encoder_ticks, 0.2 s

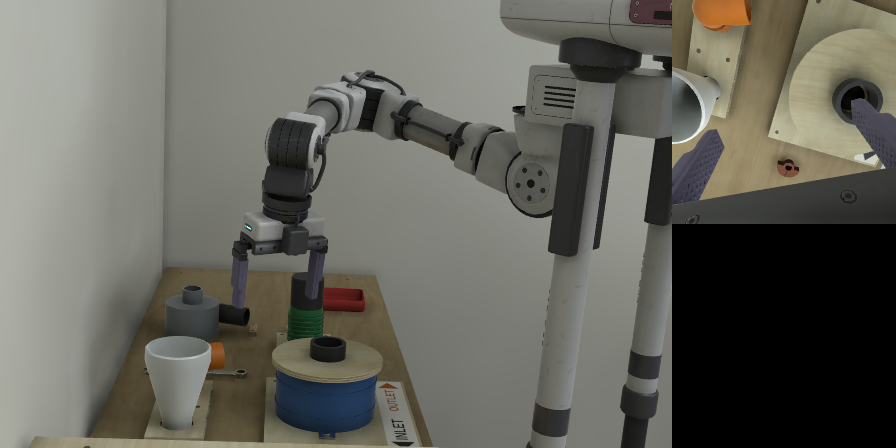R joints 1 103 -89 121 -83 89 -44, 471 350 203, 12 -3 -99, -29 -96 0, 110. Torso joints 652. Base. Camera -445 1317 613, 63 -75 -22, -76 -65 6
2062,3222,1035,3427,1100,3061,1552,110,652,0,0,2048

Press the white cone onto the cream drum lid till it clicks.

2009,3205,1020,3310,1098,3055,1504,110,652,0,0,2048
